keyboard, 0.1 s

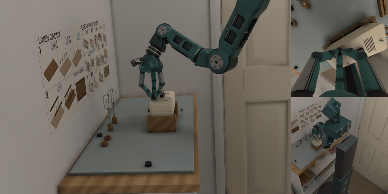R 2 373 1483, 0 100 0, 93 0 36, 11, tips 0 -13 152, 13 7 153, -12 7 152. Base. Camera 527, -2 25 97, 100 8 0

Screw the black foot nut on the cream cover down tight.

> r2 e13 x1
